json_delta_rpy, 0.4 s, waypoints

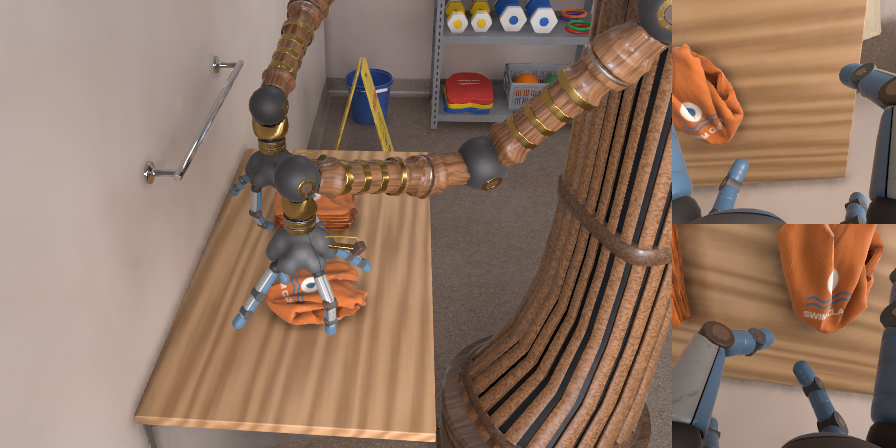R 714 -139 181, 1 2 -100, 82 58 2, 40, tips 0 -29 179, 141 0 162, 0 30 179, -146 0 157. L 716 160 182, 0 -1 -100, -31 95 -1, 155, tips 0 91 179, 146 0 157, 0 -83 179, -145 0 158. Base. Camera 891 1173 1080, -19 -80 -57, -97 25 -3

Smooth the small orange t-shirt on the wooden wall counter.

{"right": {"position": {"x": 0.3, "y": 0.8, "z": -8.7}, "rotation": {"roll": 1.1, "pitch": -0.5, "yaw": 6.7}, "thumb": {"thumb_x": 0.0, "thumb_y": 0.1, "thumb_z": 0.1}, "index": {"index_x": 5.0, "index_y": 0.0, "index_z": -4.0}, "middle": {"middle_x": 0.0, "middle_y": 0.5, "middle_z": 0.1}, "ring": {"ring_x": -0.2, "ring_y": 0.0, "ring_z": -0.6}}, "left": {"position": {"x": 1.9, "y": -10.7, "z": -9.0}, "rotation": {"roll": -1.3, "pitch": 0.0, "yaw": -3.3}, "grip": 0.63, "thumb": {"thumb_x": 0.0, "thumb_y": -13.4, "thumb_z": -0.3}, "index": {"index_x": 0.1, "index_y": 0.0, "index_z": -0.1}, "middle": {"middle_x": 0.0, "middle_y": 19.6, "middle_z": 0.0}, "ring": {"ring_x": -1.3, "ring_y": 0.0, "ring_z": -0.9}}, "base": {"forward": -0.1, "left": -0.1, "turn_left": 0.0}}
